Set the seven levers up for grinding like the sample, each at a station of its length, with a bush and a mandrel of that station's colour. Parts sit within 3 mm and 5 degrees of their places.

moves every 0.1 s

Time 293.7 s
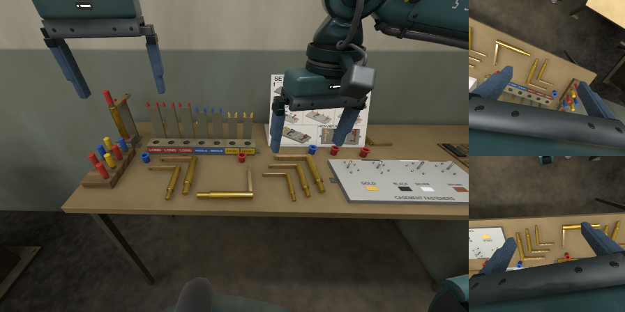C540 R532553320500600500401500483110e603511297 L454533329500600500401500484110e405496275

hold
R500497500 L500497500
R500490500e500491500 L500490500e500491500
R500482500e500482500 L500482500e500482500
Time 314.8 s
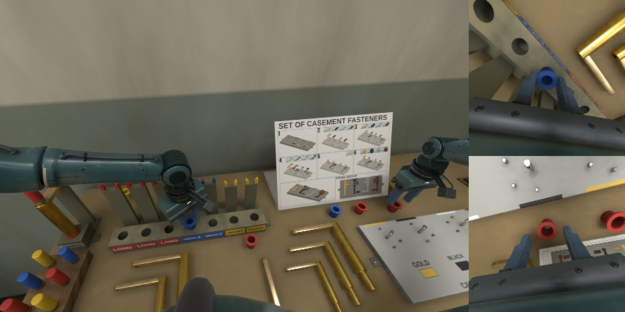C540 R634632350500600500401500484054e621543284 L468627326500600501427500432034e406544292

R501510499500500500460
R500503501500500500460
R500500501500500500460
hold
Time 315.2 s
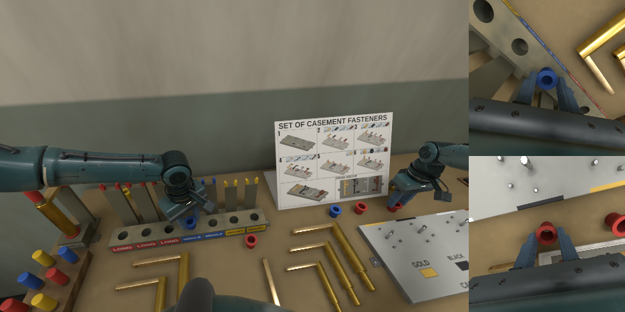C540 R634635350500600500401500484034e621545285 L468627326500600501427501432034e406543293

R500500500
hold
L500501500
L500506500
L500511500
L500513500
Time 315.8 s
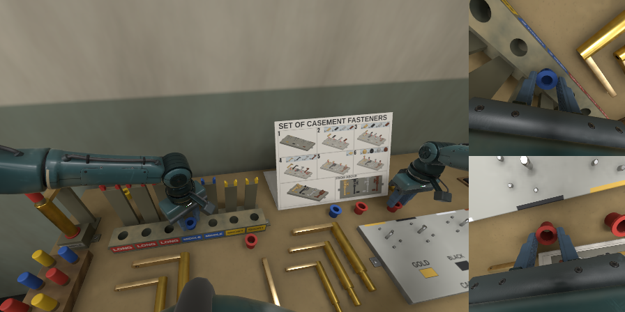C540 R634635350500600500401500484034e621545285 L468629326499600501427500432034e407545293

L500512500500500500510
L500507500500500500505
hold
hold
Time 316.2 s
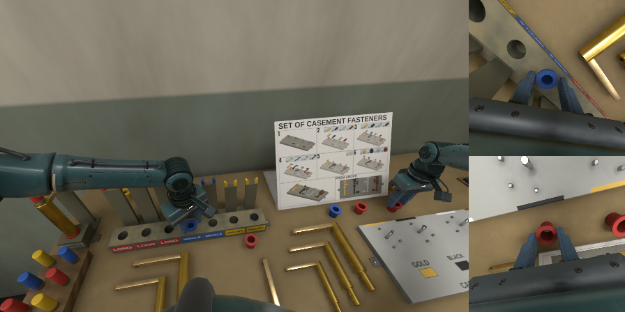C540 R634635350500600500401500484034e620545285 L467632326499600501427500432039e407547293

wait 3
L500503500
hold
hold
R500496500 L500500500
R500491500 L500498500500500499494
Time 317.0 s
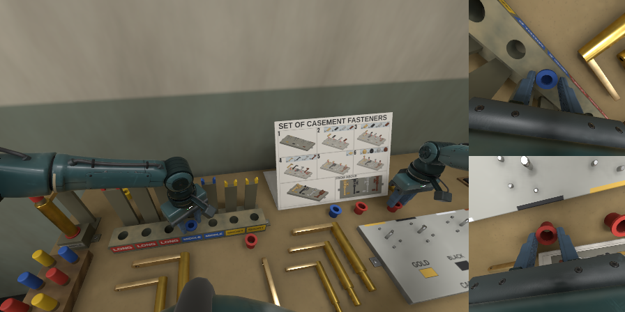C540 R634635350500600500401500484034e621545285 L468632326499600501427500432039e407547293

R499485500
R496481500 L500500500501500500500
R485480498500501500500 L500502500
R469482497500502500500 L500502500500504500500
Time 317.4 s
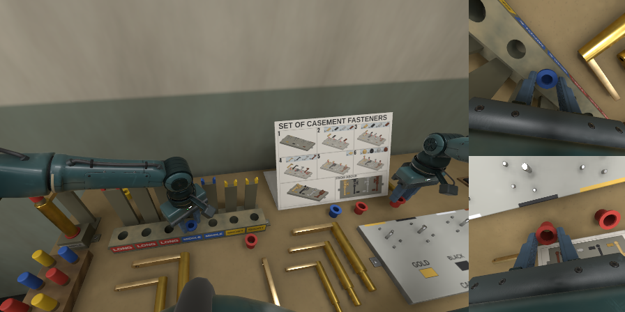C540 R631627350500600500401500484034e623542281 L468632326499600501427500432035e407546293

R452485495500503500500 L500502500500522500500
R440487493500505500500 L500502500500541500500e500498500
R434489492500505500500 L499502500500551500500
R432491492499505501500 L499502500500553500500
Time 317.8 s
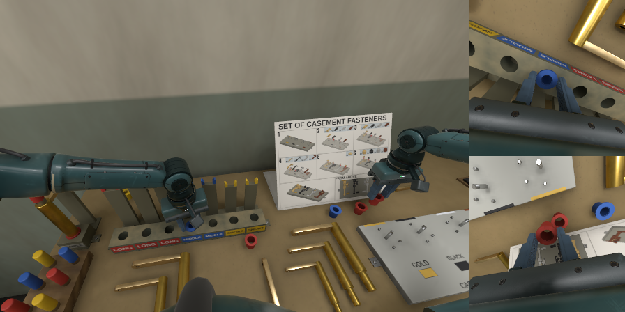C540 R608621347501600501400502490034e624540278 L468633326501600501403501476035e407546293

R431493492499505501500e492495516 L499502501500553500500e500496501
R431494492500505500500e488492520 L499502501500549500500
R431494492500506500500e485491523 L499502501501532500497
R432494491499506501500e480493528 L499501500501512500515
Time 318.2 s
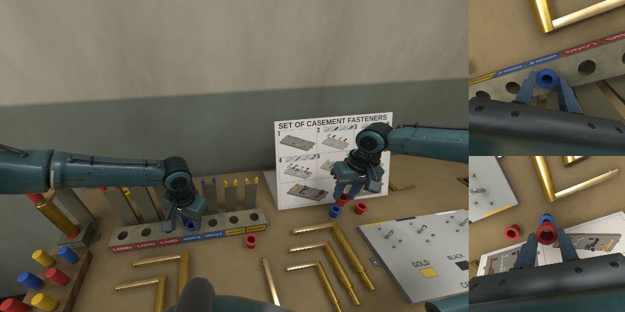C540 R581618343502600501400502497034e619536286 L468632326501600500407501538035e407545293

R432494491499506501500e476492530 L499500500500502500500
R431494490500506501500 L499498500
R431494490500506500500 L498495501
R431494490500506500500 L500490501
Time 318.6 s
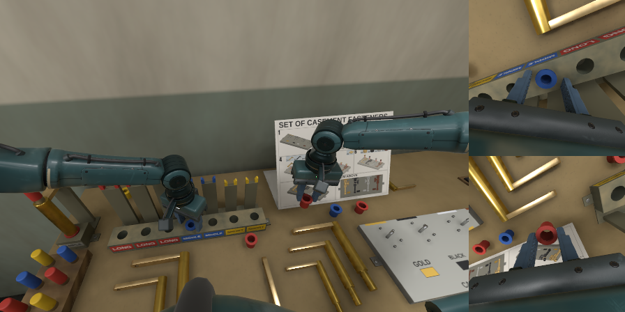C540 R548614338502600500400502507034e607533300 L467630326501600500409501542050e407544293

R432495490500506501500 L500480500500499500500
R433495490500507501500e452496530 L498468499500498500504
R432496489500507501500e448495527 L493453499500495500500
R432496489500507501500e444497523 L486442499500493500500
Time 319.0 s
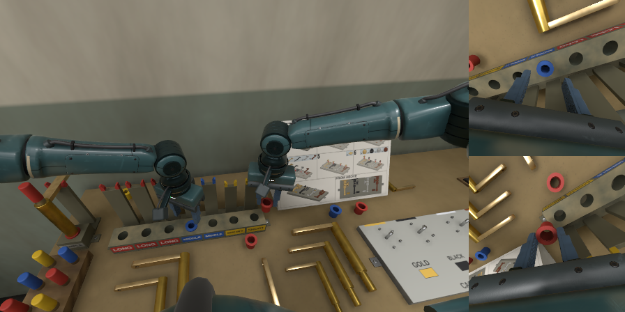C540 R522613334501600500401501515034e585532314 L467621326501600501408501540054e403537291

R433497489500507501500e443501518 L475441501500491500500
R432496489500507501500e442502513 L465444505501489500500
R432497489501507501500e440503508 L456456511501486500500
R432498489501507500500e439505503 L449468519501484499500
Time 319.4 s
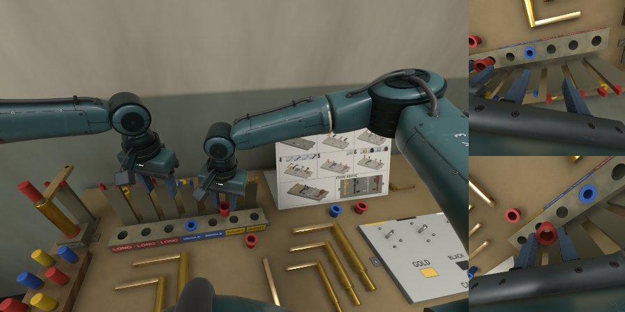C540 R493611329501600499403501526034e559532320 L454596328501600502403500526054e393525281

R432501489500507500500e437509498 L446482530501482499500
R434504489500508501500e439512493 L447495538500480500500
R441508490500508501500e445511488 L449508542500478500500
R452512492500507501500 L452517542501478500500
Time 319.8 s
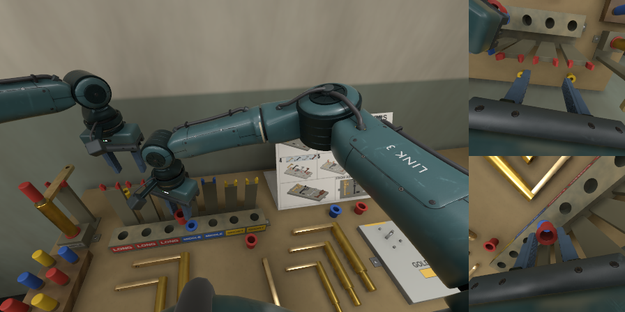C540 R464612324501600499407501537034e533537317 L432590341501600503400501497054e389526278

R470514495501505501500 L454525540501477501500
R486516499 L457533537501475501500e514519517
R497514501 L462543530501473501500e515522516
R500510500500500500500 L466550522501474501500e515527515
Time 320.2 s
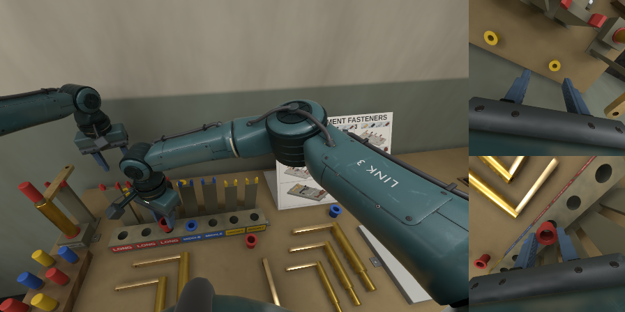C540 R452619322500600500409500542034e524542314 L410604358499600504410501457054e394535284

R500506500 L476550513501479501500
L486545506501485501500
L494533503501492501500
L499520501
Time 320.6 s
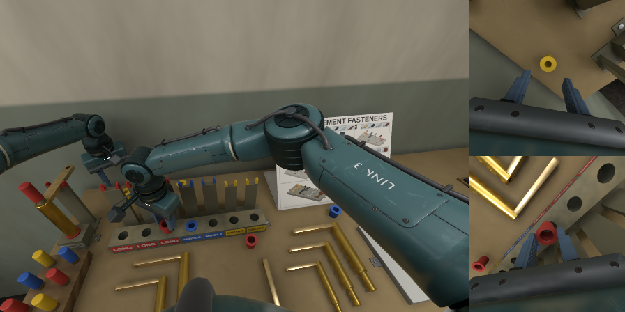C540 R452621322500600500409500542034e523543313 L403623362498600504422501437054e398546288

L501509500
L501504500
hold
L500500500
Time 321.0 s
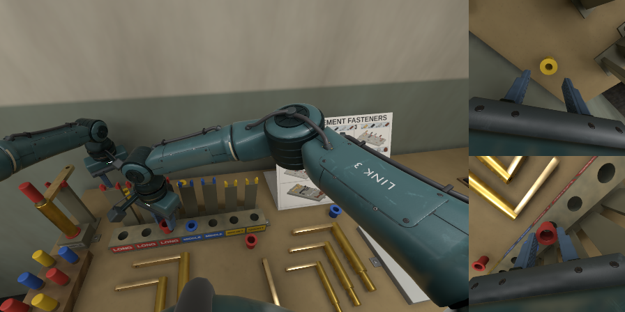C540 R452621322500600500409500542034e523543313 L403625362497600504422501437054e399547288

R500500501 L500501500
R500500503 L500506498
R499501506 L501513497500500501500
R498502506 L500519498
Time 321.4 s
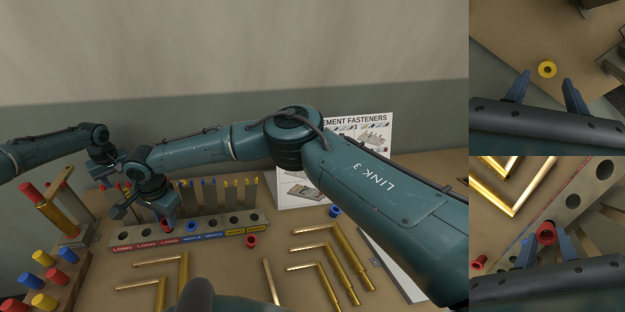C540 R452621324500600500409500542034e523543313 L403629361496600504422500437054e399549288

R498502504 L500521499
R499504502 L500518500
R500507501 L501514500500501500460
R501511500 L500508500500501500460
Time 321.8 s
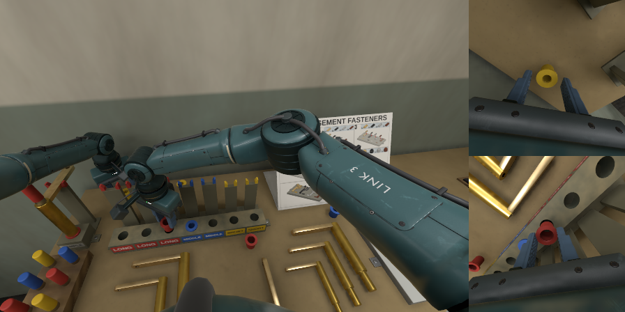C540 R452623325500600500409500542034e522545313 L403636361497600504422500438046e401553288

R500512500 L500504500500500500460
R500508500 L500501501500499500460
L500500500
R500500500 L500500500500500500500
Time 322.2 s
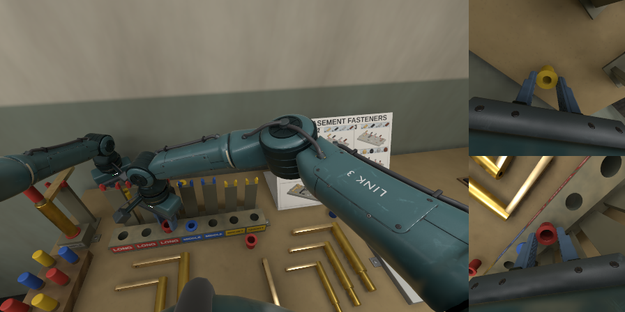C540 R452626325500600500409500542034e522547313 L403637361497600504422500437034e402554289

hold
R500500500
R500505500
R500511500
R500514500
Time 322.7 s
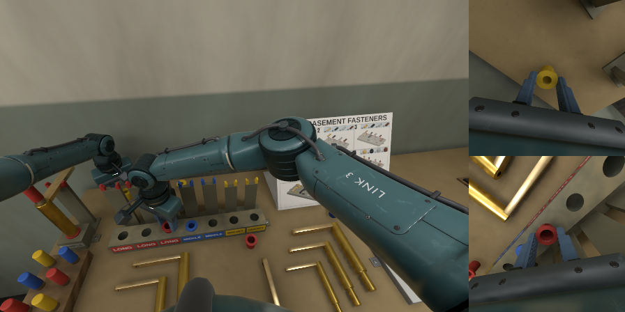C540 R452628325500600500409500542034e522549312 L403637361497600504422500437034e402554289

R500512500500500500510
R500507500500500500505
R500503500
hold
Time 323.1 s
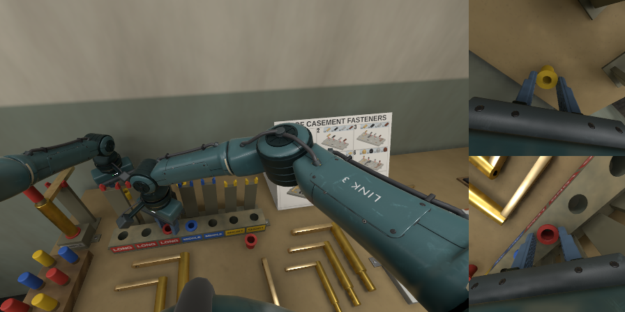C540 R452631325500600500409500543038e521551312 L403637361496600504422500437034e401554289

hold
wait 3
R500500500
R500497500499500500494
hold
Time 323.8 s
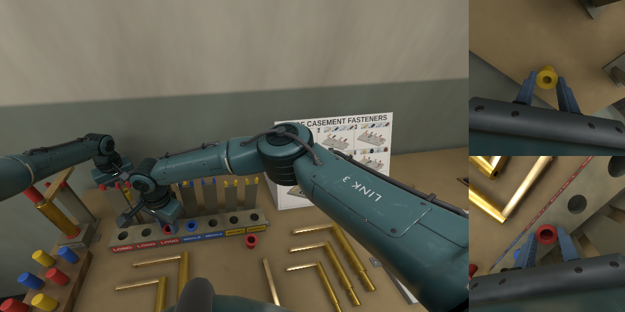C540 R452630324500600500409500543035e521550312 L403637361497600504422500437034e402554289

hold
R500502500
R500503500500497500500
R500502500500478500500
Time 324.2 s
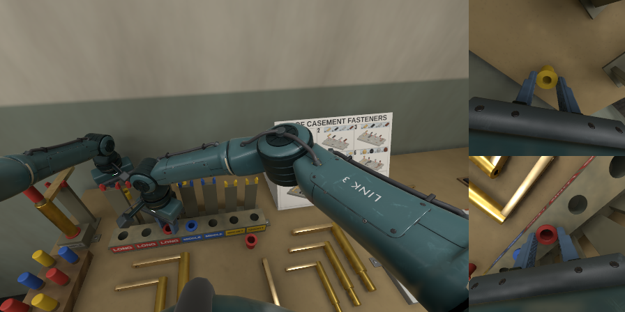C540 R452631325500600500407500537035e521551312 L403637361496600504422500437034e402554289

R500501500500458500500e499500500
R500501500500449500500 Le500498500
R500501500501447500500
R500501500500447500500
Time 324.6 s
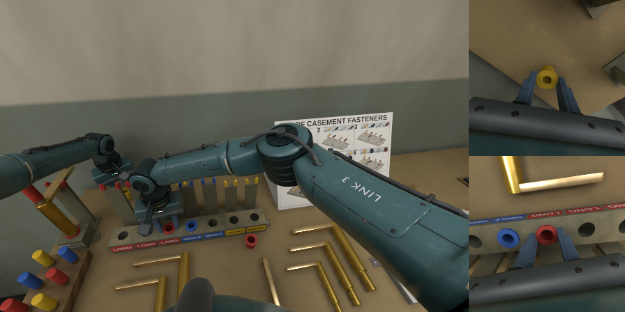C540 R452631325500600500404500473035e521551312 L403636361497600504422500437034e402553289

R500501500500451500500
R500500500500469500506
R500500500500488500515
R500499500 L500496500
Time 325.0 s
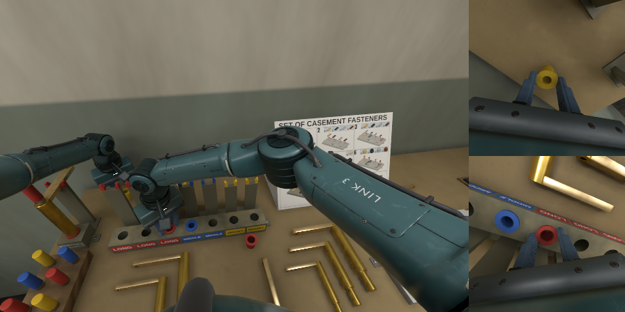C540 R451631325500600500427500432039e522552312 L403636361497600504422500437034e402553289

R500497500 L500491500
R500494500 L500481500500501500500
R500491500e500490501 L504471499500503500500
R502486500e502488503 L517459499501508500500
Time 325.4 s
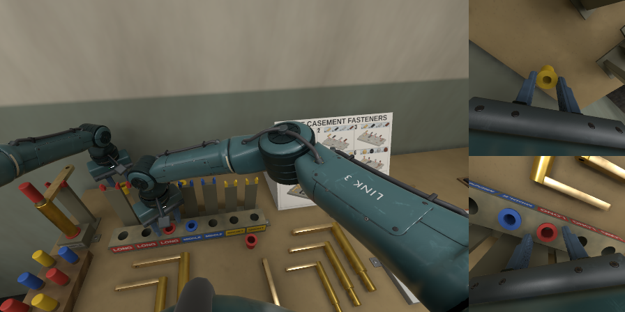C540 R452628325500600500427500432050e522550312 L404627361496600505420500440034e399549288

R506481500500500500503e508488506 L531452498501512499500e491469498
R520478500501501500500e522482511 L544453498501516499500e499470500
R535476501501503499500e535476515 L553457497501519499500
R549478502501504499500 L559462497502520500500
